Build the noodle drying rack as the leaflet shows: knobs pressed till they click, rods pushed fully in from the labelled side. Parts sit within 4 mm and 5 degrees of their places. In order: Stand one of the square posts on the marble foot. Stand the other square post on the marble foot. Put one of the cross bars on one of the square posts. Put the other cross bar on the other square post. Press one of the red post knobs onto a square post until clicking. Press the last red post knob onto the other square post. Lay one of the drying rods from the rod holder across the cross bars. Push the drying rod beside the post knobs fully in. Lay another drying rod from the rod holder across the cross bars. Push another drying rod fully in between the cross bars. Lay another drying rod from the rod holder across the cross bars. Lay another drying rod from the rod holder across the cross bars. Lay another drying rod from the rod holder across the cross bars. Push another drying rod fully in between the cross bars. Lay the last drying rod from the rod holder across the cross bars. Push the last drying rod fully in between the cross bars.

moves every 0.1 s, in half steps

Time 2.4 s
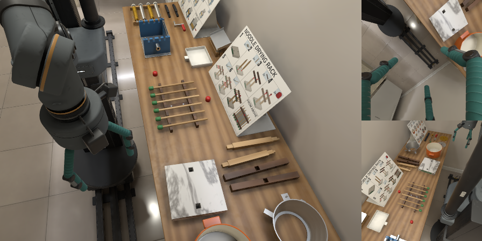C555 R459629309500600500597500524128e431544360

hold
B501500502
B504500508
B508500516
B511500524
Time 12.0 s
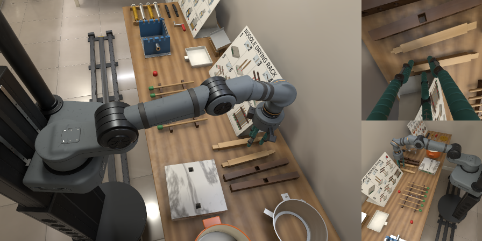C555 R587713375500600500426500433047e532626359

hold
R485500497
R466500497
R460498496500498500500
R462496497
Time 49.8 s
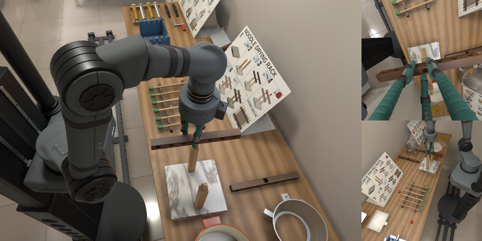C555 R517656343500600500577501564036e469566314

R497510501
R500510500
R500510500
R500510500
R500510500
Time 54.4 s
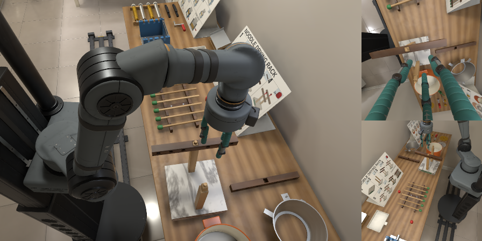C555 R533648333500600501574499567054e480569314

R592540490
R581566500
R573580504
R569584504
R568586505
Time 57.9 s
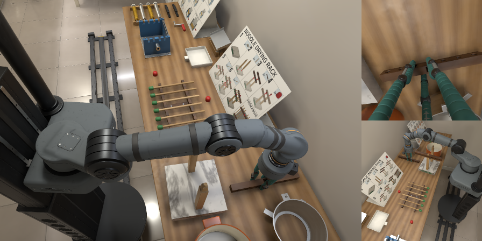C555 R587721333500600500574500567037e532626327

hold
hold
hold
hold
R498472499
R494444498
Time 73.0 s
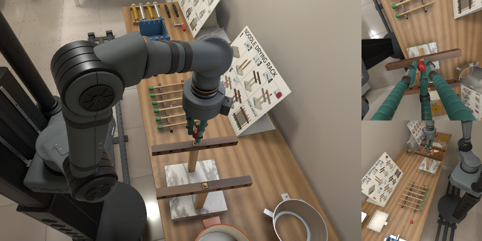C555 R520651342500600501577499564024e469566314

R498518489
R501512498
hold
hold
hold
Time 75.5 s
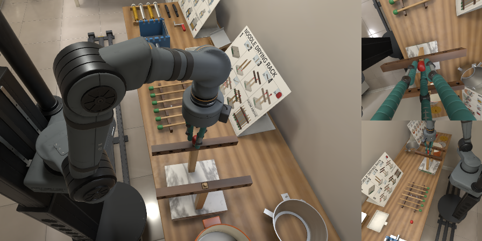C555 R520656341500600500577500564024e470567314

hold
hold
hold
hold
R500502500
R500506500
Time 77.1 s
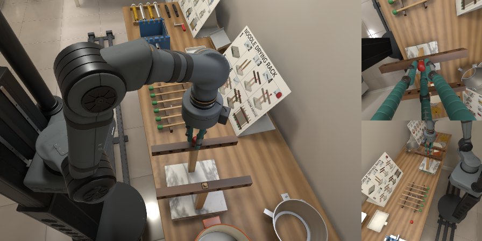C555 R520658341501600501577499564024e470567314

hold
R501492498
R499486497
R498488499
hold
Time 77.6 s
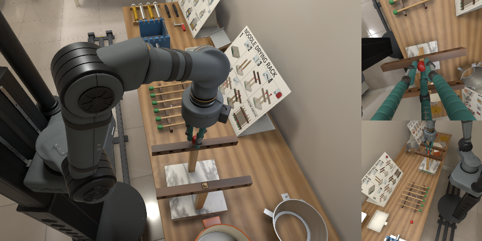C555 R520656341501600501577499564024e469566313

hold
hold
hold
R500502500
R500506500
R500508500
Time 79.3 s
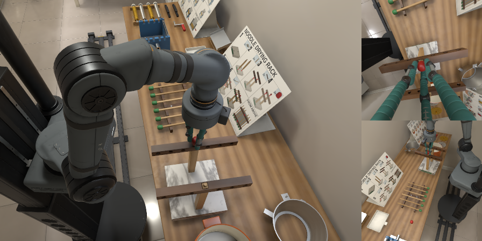C555 R520658341500600501577499564024e470567314

R500486500
R500488500499500502500
hold
hold
hold
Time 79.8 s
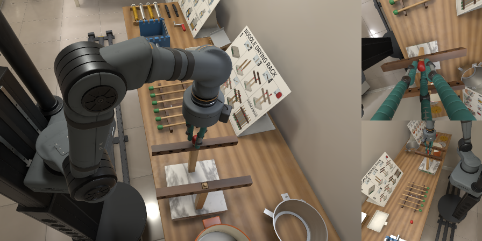C555 R520656341500600500577500564024e470566314

hold
R501500503
R501502506
R501506506
R500508504
R499510502
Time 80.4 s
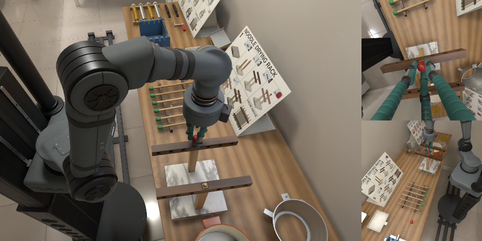C555 R520658342500600500577500564024e471567314

R500510500
R501510498
R500510500
R500510500
R500510500
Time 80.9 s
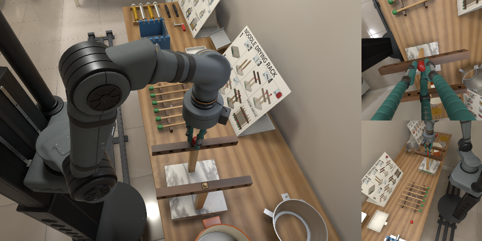C555 R520660342500600500577500564024e472567315

R500510500
R500508500
R500508500
R502508501
R502500501
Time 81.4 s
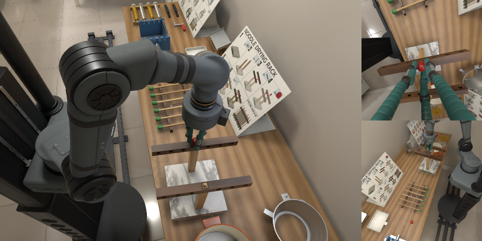C555 R520661342500600500577500564024e472567315

hold
hold
hold
hold
hold
R502500501502500501522
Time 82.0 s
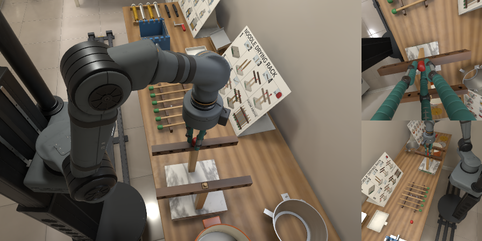C555 R520661342500600500577500564024e472567315

hold
hold
hold
hold
hold
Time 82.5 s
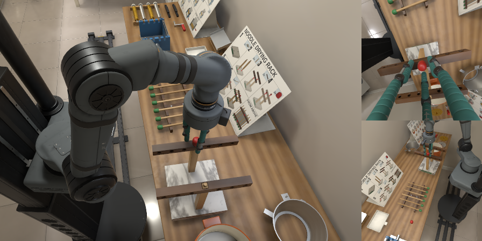C555 R520661342499600501577500564046e472567315

hold
hold
R499476502
R496452509
R488448537
R478460567
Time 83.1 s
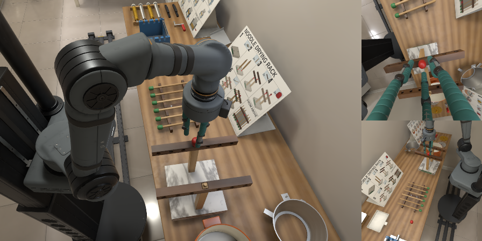C555 R519653345499600501577500564046e470566315

R472484589
R470508595
R468526594
R469534592
R469534592
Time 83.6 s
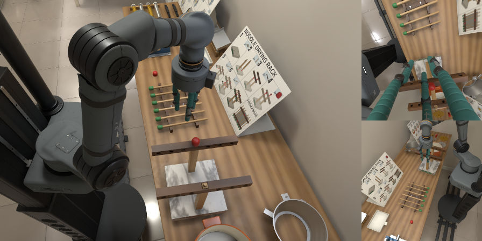C555 R511656370499600500577501564046e473567328

R472534591
R472536591
R471536593
R471534593
R471534593
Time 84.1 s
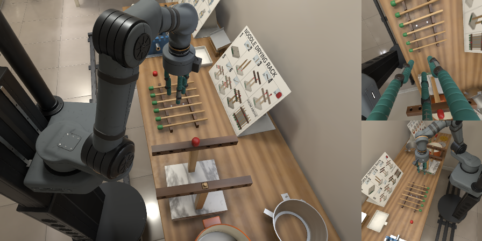C555 R504665396499600500577501564046e477572347

R472536591
R472538591
R472538591e500534571
R470538590e497538572
R469538589e495538575
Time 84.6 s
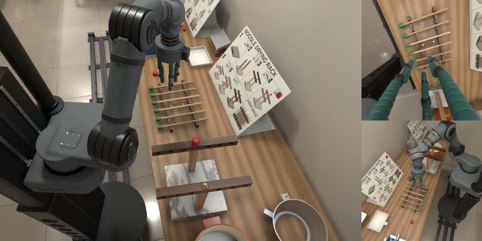C555 R497675419499600500577501564046e478580369

R470538590e494540577
R470540590e491540577
R472542589e489544576
R472542589e487546575
R470542588e486550574
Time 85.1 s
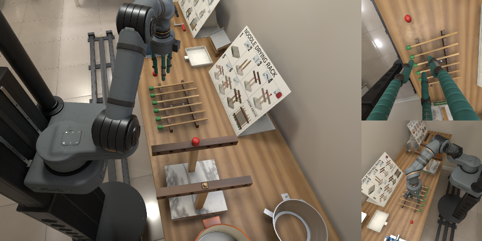C555 R488686443499600500577501564046e476593392

R469542589
R470544588
R469544589
R470544588
R474544581
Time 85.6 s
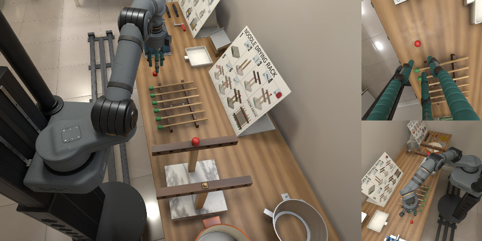C555 R479698467499600500577501564046e470608414

R478544571
R484546551
R492546531
R500536514
R504524505
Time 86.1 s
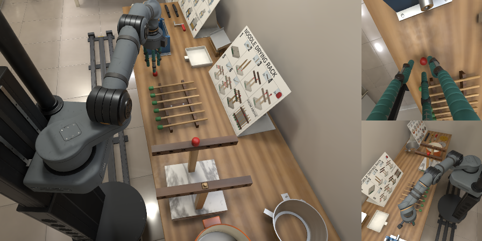C555 R474711481499600500577501564046e466621425

R502512501501500498500
hold
hold
R502500501
hold
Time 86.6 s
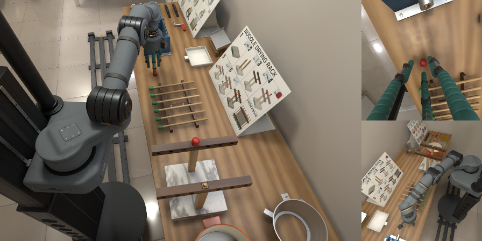C555 R475712482500600500577500564046e466622426

hold
R484502502
R471504505
R472504506
R481504504
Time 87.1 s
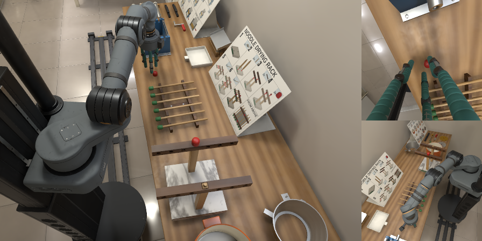C555 R471713482500600500577500564046e463622426

hold
R497502501
R500500500
hold
hold
R517500492
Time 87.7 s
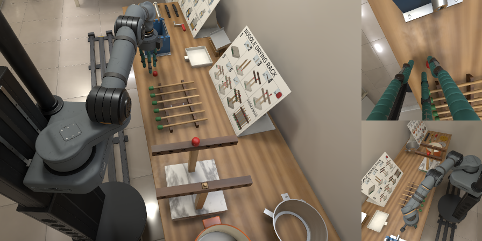C555 R469713483500600500577500564046e463622427

R532500487
R533500486
R523500491
R510500495
hold
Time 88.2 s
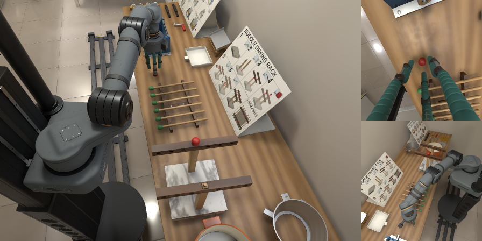C555 R475713480500600500577500564046e467621424

hold
hold
R500512500
R500524500
R499530502
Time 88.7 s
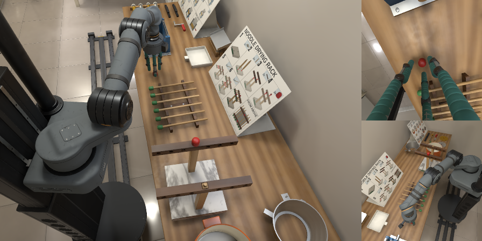C555 R475717480500600500577500564046e467623425

R499530502
R500524500
R500516500
R500508500
hold
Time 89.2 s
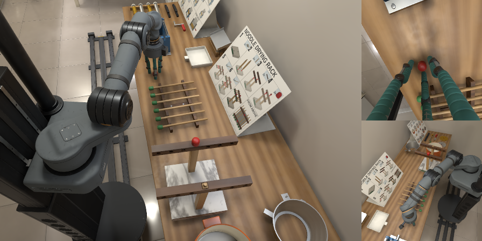C555 R475722480500600500577500564046e467626425

hold
R500500500500500500460
R500500500500500500460
R500500500500500500460
R500500500500500500460
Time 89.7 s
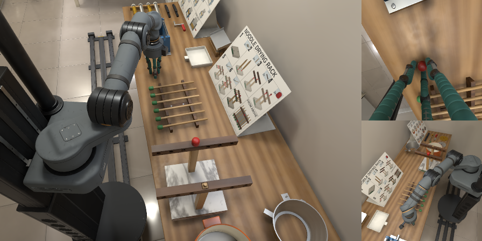C555 R475722480500600500577500564028e467626425

hold
hold
hold
hold
hold
hold
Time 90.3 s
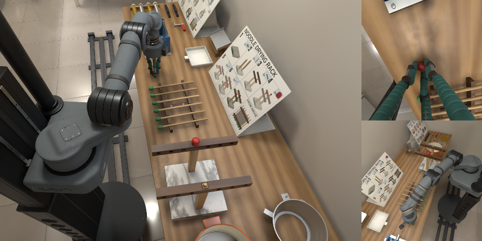C555 R475722480500600500577500564024e467626425

R501474498
R503446492
R508432465
R518434435498498499500e519438441
R525442416
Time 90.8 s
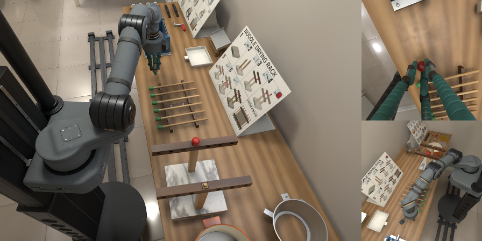C555 R476710475500600501577499564024e469615417

R527450406497498501500
R527454403
R526454405496498502500
R526454405496496502500
R527454403497496501500
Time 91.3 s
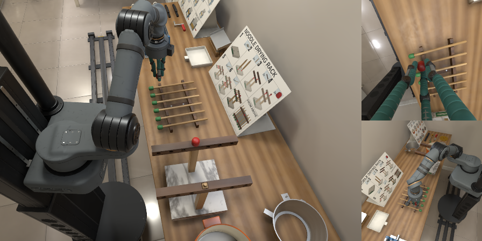C555 R484695447501600501575499566024e474597394

R527454403
R527454403497498501500
R527454406
R527454406496498502500
R527454403497496501500
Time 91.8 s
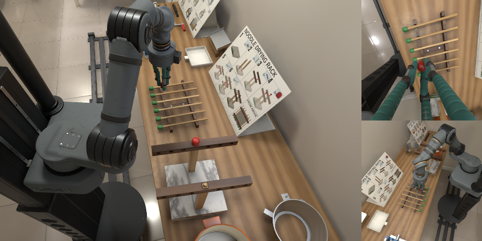C555 R491682421501600501573499568024e476582369

R527456403
R526456405497498501500
R527454406
R528456404497498501500
R527458403
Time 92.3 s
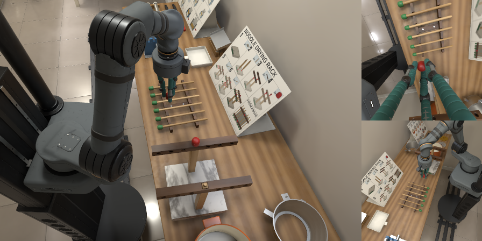C555 R497671398501600501572498569024e474572345

R527458403497498501500
R527458403
R528460401
R528462401
R528462401
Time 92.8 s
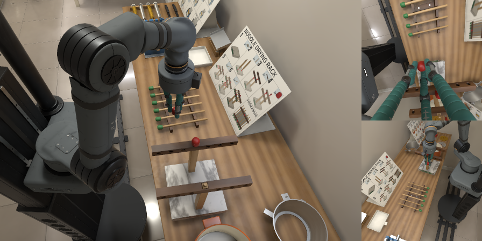C555 R504659369501600501571498570024e469566324

R528462401
R530466401
R533470400499500502500
R536476400
R539484399
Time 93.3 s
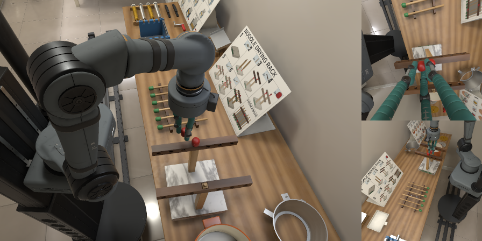C555 R512650341500600502571499570024e462565310

R540492400
R542498401
R543500404
R540504412
R533514431
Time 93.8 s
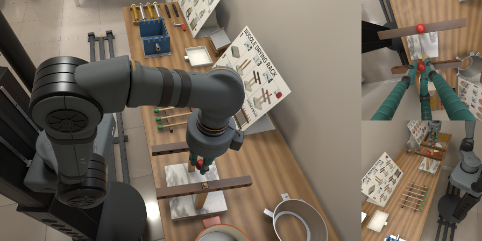C555 R523649315499600501571499570024e466566304

R522524450
R512526474
R505522492
R503512499
R500504500
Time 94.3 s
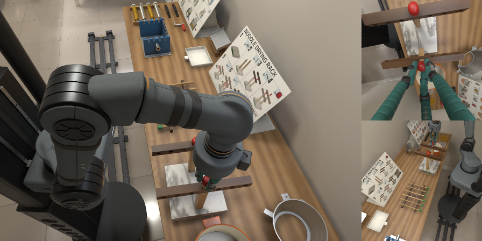C555 R526655308500600500571500570024e469567302

hold
hold
hold
R500502500
R500506500
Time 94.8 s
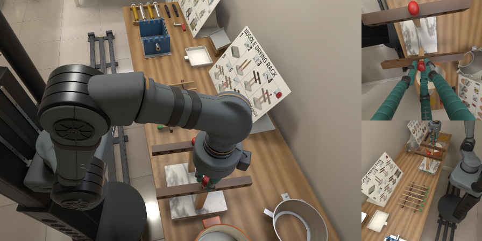C555 R526655308500600500571500570024e469567302

R498510499
R499510497501500498500
R499510497
R498510499
R500510500
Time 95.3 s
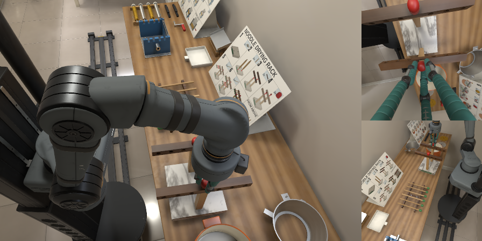C555 R525658307501600501571499570024e469567301

R500510500
R500510500e503506495
R500510500
R500508500
R500510500
